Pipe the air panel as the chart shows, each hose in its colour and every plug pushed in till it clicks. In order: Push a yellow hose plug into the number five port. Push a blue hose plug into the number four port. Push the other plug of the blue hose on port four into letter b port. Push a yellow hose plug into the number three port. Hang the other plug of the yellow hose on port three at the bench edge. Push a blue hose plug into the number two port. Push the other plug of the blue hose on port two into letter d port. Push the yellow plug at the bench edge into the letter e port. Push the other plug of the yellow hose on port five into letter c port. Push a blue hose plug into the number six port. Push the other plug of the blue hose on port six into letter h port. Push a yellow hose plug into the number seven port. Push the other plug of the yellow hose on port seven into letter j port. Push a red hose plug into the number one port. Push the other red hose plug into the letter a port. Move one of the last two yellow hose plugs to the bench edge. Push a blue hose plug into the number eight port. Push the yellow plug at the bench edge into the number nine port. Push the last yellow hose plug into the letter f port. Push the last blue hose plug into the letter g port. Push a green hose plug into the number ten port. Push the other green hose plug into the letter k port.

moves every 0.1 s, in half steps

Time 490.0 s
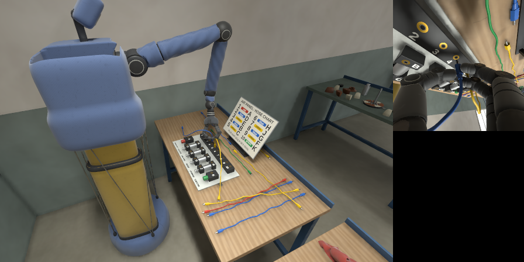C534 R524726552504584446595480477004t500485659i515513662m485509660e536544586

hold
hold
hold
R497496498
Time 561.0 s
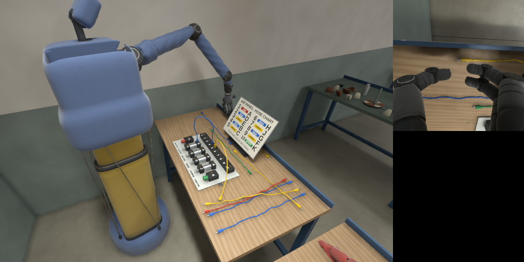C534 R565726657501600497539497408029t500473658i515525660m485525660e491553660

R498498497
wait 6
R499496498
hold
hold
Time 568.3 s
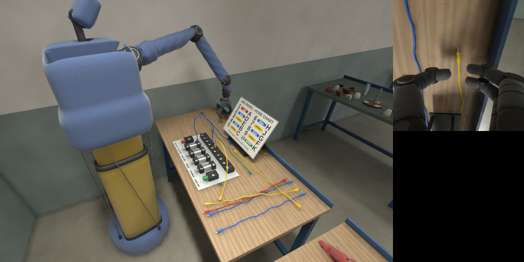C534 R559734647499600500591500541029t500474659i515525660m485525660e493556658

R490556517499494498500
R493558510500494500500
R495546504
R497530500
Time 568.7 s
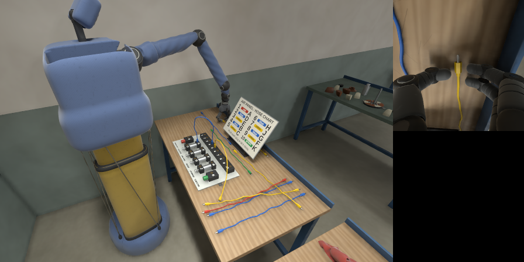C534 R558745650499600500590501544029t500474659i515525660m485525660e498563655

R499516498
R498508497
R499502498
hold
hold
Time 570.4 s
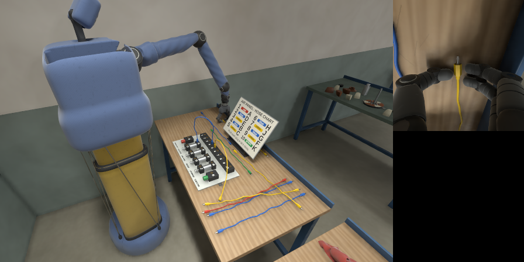C534 R558747650500600500590500544020t500478658i515520659m485520660e500565653

R498502497m500495500
Rt500503501i500496501m500496501
Rt500503501i500496501m500496501
Rt500504501i500496501m500496501
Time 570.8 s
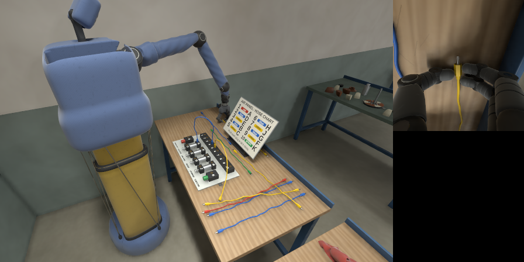C534 R558747650500600500590500544012t500481658i515515660m485515660e500565653

Rt500501500i500499500m500495500
Rt500499500i500501500m500495500
Rm500494500
Rt500503499i500497499m500498499
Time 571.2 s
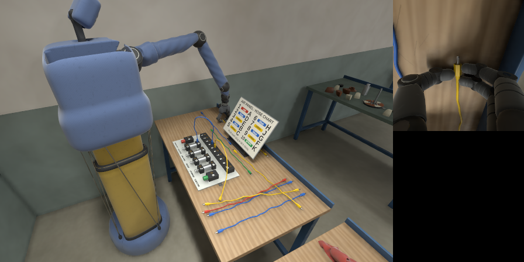C534 R558747650500600500590500544010t500481658i515515660m485511660e500565653

hold
Rt500504499m500499499
Rt500504499m500498499
hold
hold
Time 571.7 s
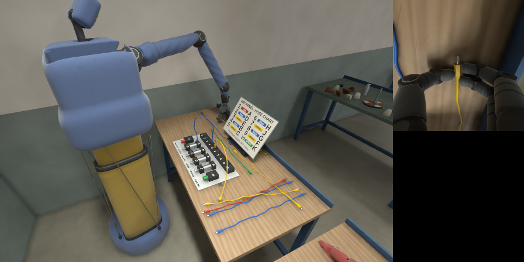C534 R558747650500600500590500544009t500482658i515514659m485512660e500565653

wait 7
R498498497
R498492497
R499484498
R499478498i500497499
Ri500497499
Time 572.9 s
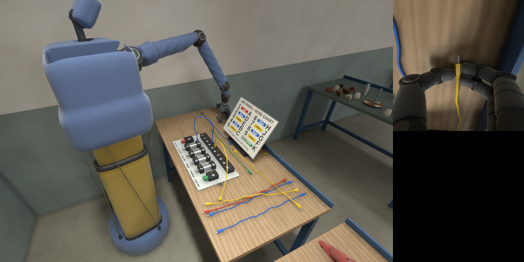C534 R558745650500600500590500544007t500483658i515513660m485512660e498563655

R498492497t500503499m500497499
Ri500497499
Rt500504498m500496498
Rt500505498i500496499m500495498
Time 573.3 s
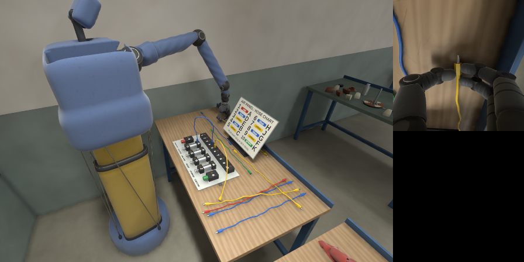C534 R558744650500600500590500544006t500484658i515513660m485512660e498563655

Ri500495498
R496490505t500506497m500494497
R492480519500502500500i500494498
R485468536500504500500t500507496i500494497
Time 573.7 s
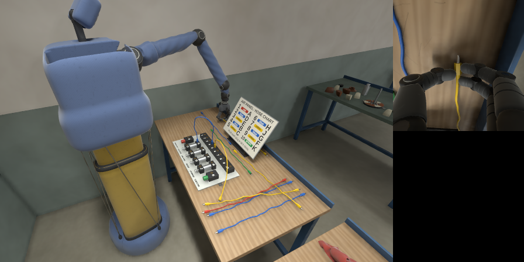C534 R557743652500600500590500544006t500484658i515513660m485511660e497561656

R481454552500508500500i500493497m500493497
R476438565500514500500t500508496
R473422575500518500500
R473410578500522500500t500509495i500492496m500492495
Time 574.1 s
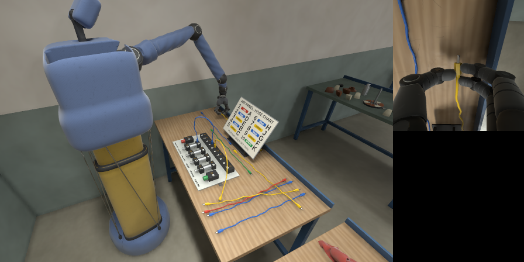C534 R553731665500600500594500535005t500484659i515512660m485510661e490551661

R476404575500524500500
R480398567500526500500
R483394558500528500500
R486390551500530500500e465436504
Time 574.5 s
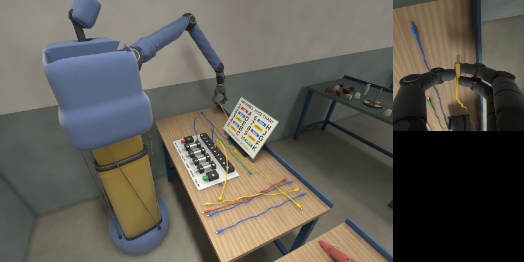C534 R549711680500600500599500517005t500484659i515512660m485510661e480534664

R488386544500530500500
R489382536500530500500
R490382530501532502500
R492380523498534501500
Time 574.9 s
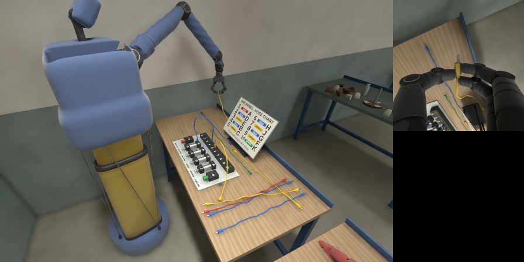C534 R546687688501600500600499495005t500484659i515512660m485510661e471517662

R492380519498534501500
R491380514500534500500
R489380508500534500500
R484380502498534501500
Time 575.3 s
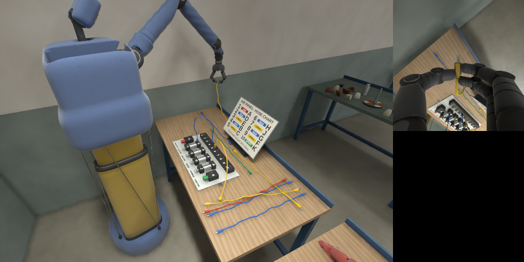C534 R545663692501600500595499470005t500484659i515512660m485510660e464499654

R479380498498534501500
R474380492500534500500e470436457
R466384485500534500500e465436456
R456388478498534501500e462436453
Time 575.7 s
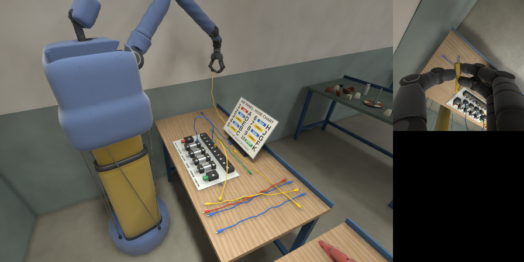C534 R539638691501600500585499448004t500484659i515512660m485510660e455482644

R444394469498534501500e457434450
R450420470498528501500e482444439
R466456478500516500500e531462422
R480480487500508503500e568480411
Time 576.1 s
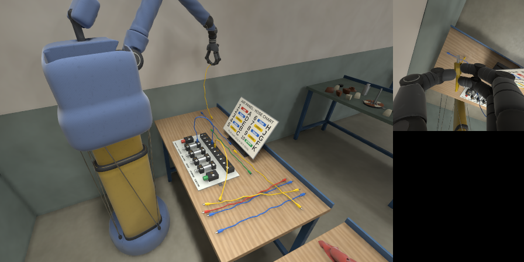C534 R530622686501600500573499432004t500484659i515512660m485510660e450467629

R487490490e570494423
R487488490498504501500e556500438
R482486489497506500500e547502450
R477482490499506498500e545504454
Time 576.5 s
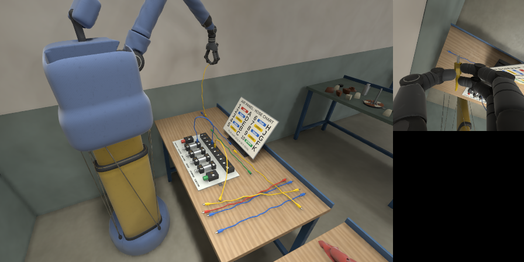C534 R528620684500600500571500429004t500484659i515512660m485509660e460464612

R479484488499504498500e543508460
R483484488500504500500e541512464
R487486490498506501500e540514470
R487486490498506501500e538514471
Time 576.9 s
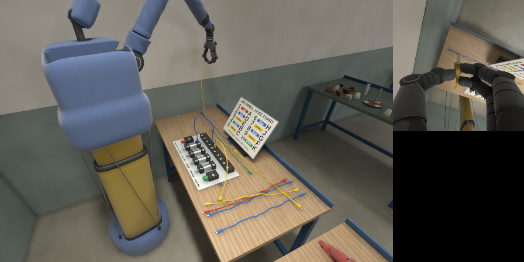C534 R524617682500600500568500427004t500484659i515512660m485509660e467464601

R484486489500504500500e537514472
R472482483500508500500e545516454
R458476474500512500500e560522430
R449470466500514500500e566530421
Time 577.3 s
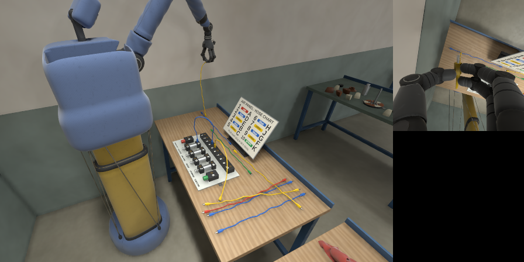C534 R519614680500600501563500423004t500484659i515512660m485509660e475466588

R445468464497514500500e565534426
R436470461497516500500e565540429
R423472457498520501500e565546427
R413474450498520501500e562550426
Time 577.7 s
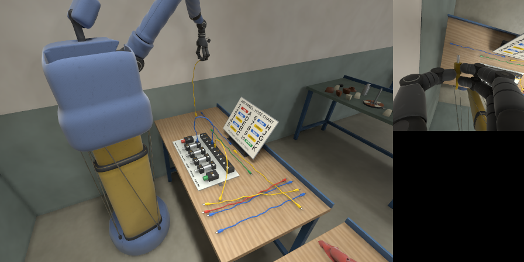C534 R506608671500600501554500416004t500484659i515512660m485509660e488472568

R402474443498520501500e559552431
R393476437497520500500e551550442
R387482435496518501500e545548454
R387492435497512502500e536542465
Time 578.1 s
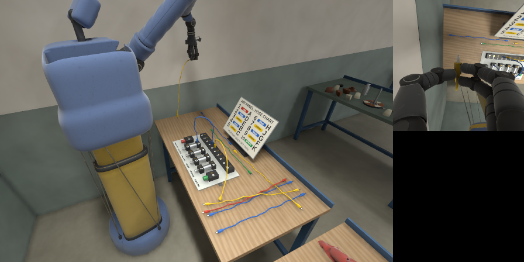C534 R485604659501600501541500409004t500484659i515512660m485509660e498482552

R388506437e528534474
R408530444e544552492
R448564464e577598520
R496588491e580604537
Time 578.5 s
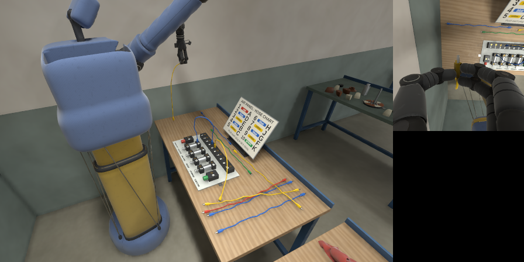C534 R468610647501600501539500408004t500484659i515512660m485509660e508494548

R542598516e556576541
R569592529e534548539
R578582534
R581576535
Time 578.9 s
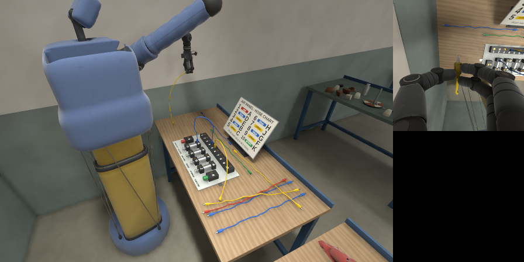C534 R481629653499600499539500408004t500484659i515512660m485509660e517507556

R586576535
R592576536
R593576538
R592576539e519542546
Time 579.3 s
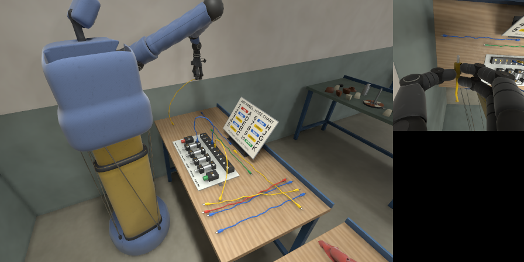C534 R499646661499600499539499408004t500484659i515512660m485509660e520513564

R590578537e519546548
R576566531e515538544
R542534516e509522528
R511506504
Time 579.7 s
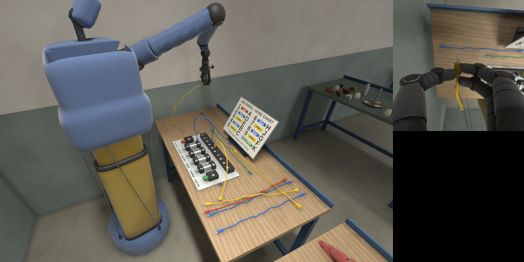C534 R515660667499600499539499408004t500484659i515512660m485509660e523520571

hold
hold
hold
hold
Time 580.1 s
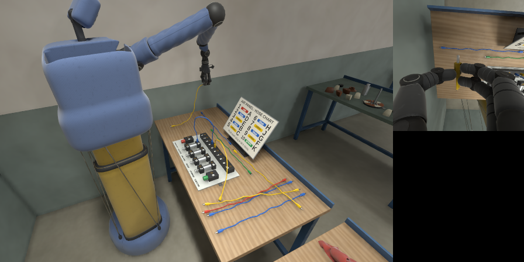C534 R514659667500600500539500408004t500484659i515512660m485509660e523520570

R501500504
hold
hold
hold
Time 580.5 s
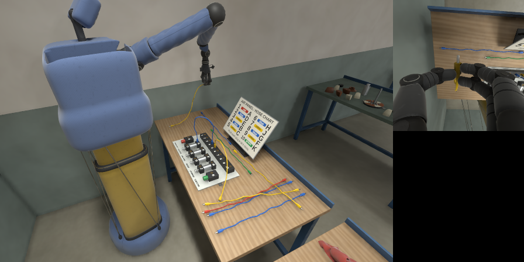C534 R515659668500600500539500408004t500484659i515512660m485509660e523520571

R532530513
R569566529
R586588538
R586588538e512558566
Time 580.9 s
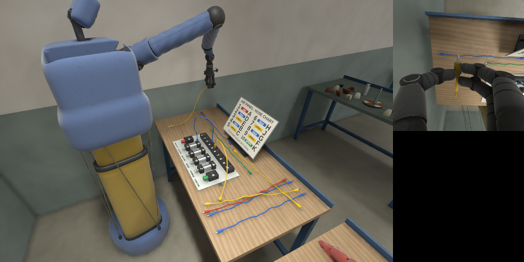C534 R524668671499600499539500408004t500484659i515512660m485509660e524525579

R584588535e512564566
R578588531e509566568
R576588531e505568574
R574590529e502572576
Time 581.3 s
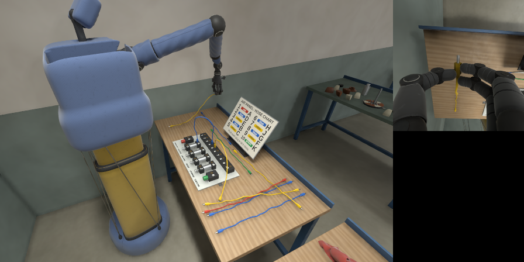C534 R543690680499600499539500408004t500484659i515512660m485509660e526537591

R576594531e499574578
R574596529e495580584
R574596529e491584582
R574596529
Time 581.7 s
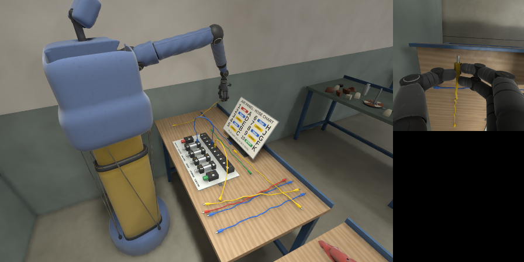C534 R559710686499600499539500408004t500484659i515512660m485509660e525552606

R573596531
R573592531
R566578528
R557560522
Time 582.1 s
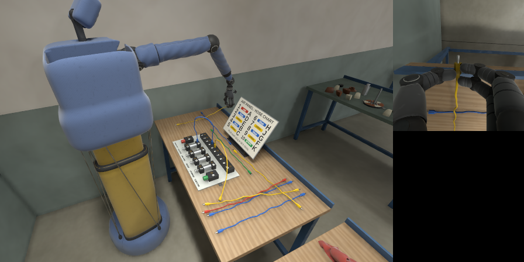C534 R574730692498600499539500408004t500484659i515512660m485509660e521569623

R542538516
R528522511
R515508506
hold
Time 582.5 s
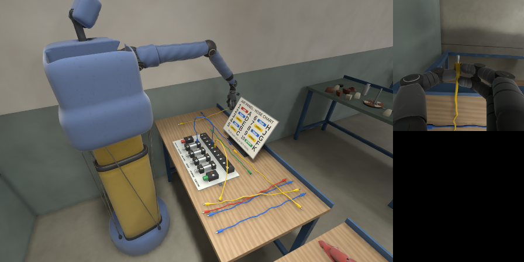C534 R581736696499600499539500408004t500484659i515512660m485509660e517577631

hold
hold
Rt500508495i500494496m500495497
Rt500500498i500502498m500503499
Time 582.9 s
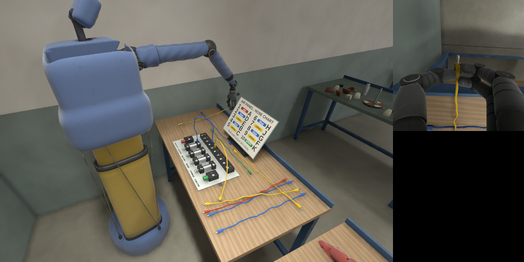C534 R581736696500600500539500408004t500484659i515512660m485509660e517577631

Rt500492500i500511500m500513500
Rt500488502i500513501m500516501
Rt500490501i500511501m500513501
hold
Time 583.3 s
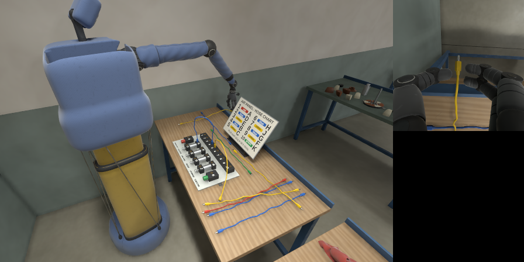C534 R581736696500600500539500408027t500474659i515524660m485524660e517577630

Rt500499499m500502500
hold
hold
hold
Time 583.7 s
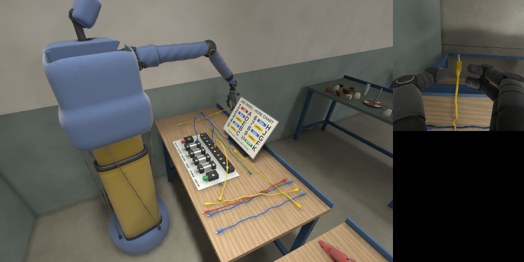C534 R581736696500600500539500408031t500473658i515526660m485526660e517577630

hold
hold
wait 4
R499490496
R498478494
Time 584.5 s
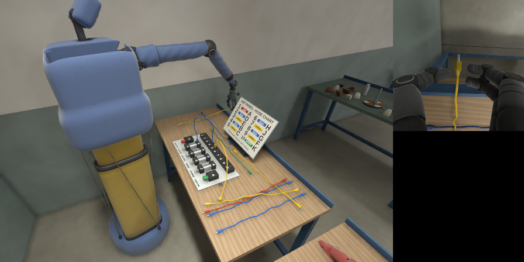C534 R581736696500600500539500408031t500473658i515526660m485526660e517576630

R498466487
R495456474
R490458460
R487468450e514478469
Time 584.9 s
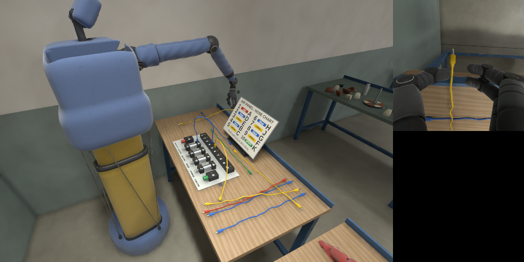C534 R580728690500600500539500408031t500473658i515526660m485526660e520569623

R484482455e510490477
R485492464e506500488
R489496478
R494496489
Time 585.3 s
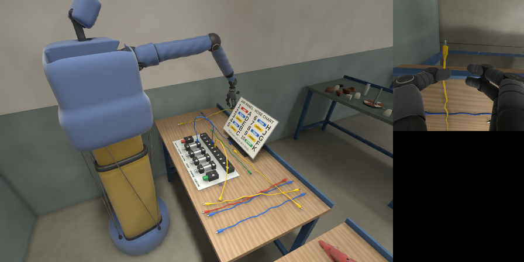C534 R578727684500600500539500408031t500473658i515526660m485526660e523564617

hold
hold
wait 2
R498496497
R496496495
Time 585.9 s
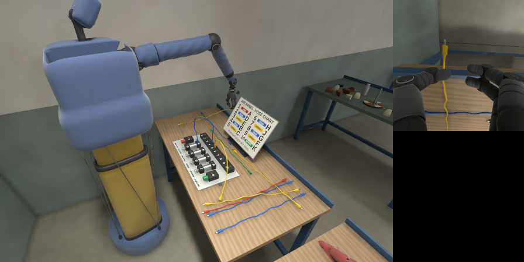C534 R578727684500600500539500408031t500473658i515526660m485526660e523564617

R496496495
hold
hold
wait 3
R505498514500500493500
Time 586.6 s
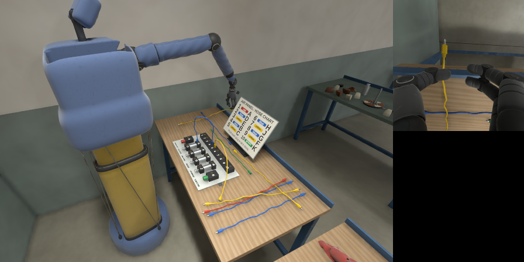C534 R578727684500600500539500408031t500473658i515526660m485526660e523563616

R512500529501500484500
R514504539502500466500
R514506542503502448500
R512510543504500435500
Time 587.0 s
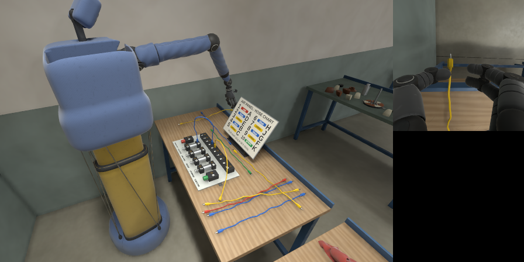C534 R582728692527596501537491408031t500473658i515526660m485526660e522565620

R510516543505500429500
R504526535504500442500
R497534520502500463500
R498528507501500482500
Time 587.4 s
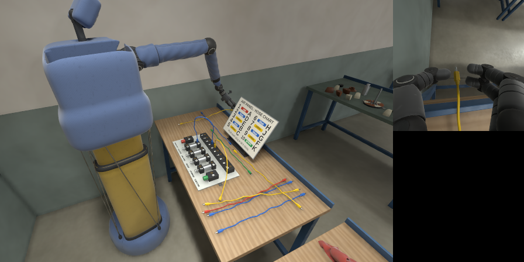C534 R584734698557582502532481407031t500473658i515526660m485526660e517573630

R497512500501500492500
R499498496
hold
hold
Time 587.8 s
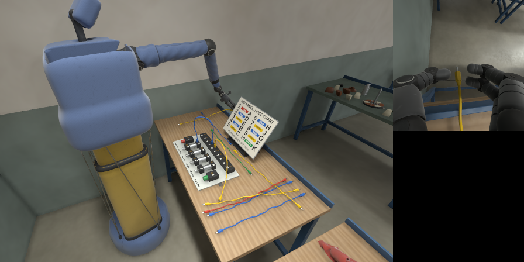C534 R584735698558581503532480407031t500473658i515526660m485526660e516575632

hold
hold
hold
hold
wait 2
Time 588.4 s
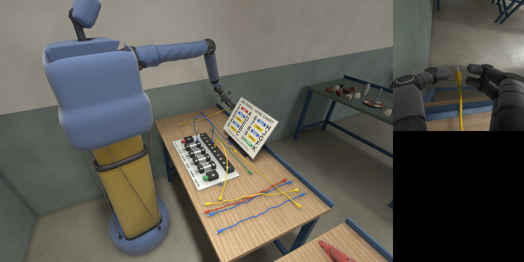C534 R584735699558581503532480407031t500473658i515526660m485526660e516575632

hold
R500496497
hold
hold
R499498496
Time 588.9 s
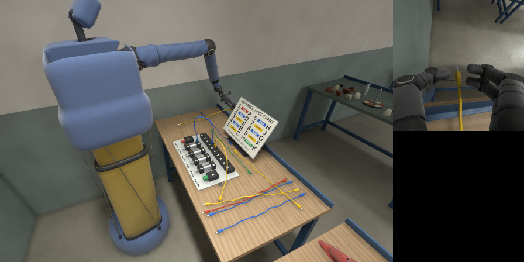C534 R584735699558581503532480407031t500473658i515526660m485526660e516575632

R497506492502500499500
R493516490502500496500
R489524488504500495500
R490524490504500492500
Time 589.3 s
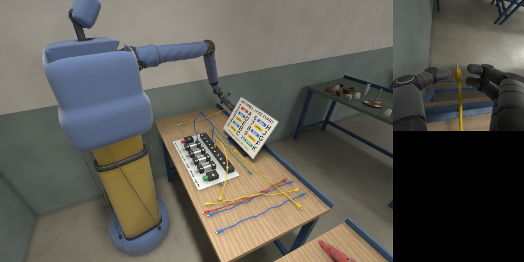C534 R583739697560580504531481407031t500473658i515526660m485526660e515577633

R491518492
R494512492
R498504494502502499500
hold
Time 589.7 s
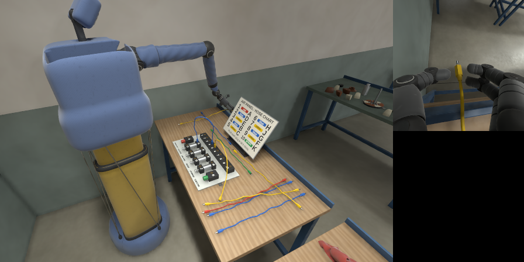C534 R582742696562578505530481407031t500473658i515526660m485526660e514579635

hold
Rt500505500i500496500m500496500
Rt500506500i500495500m500495500
Ri500495500m500495500
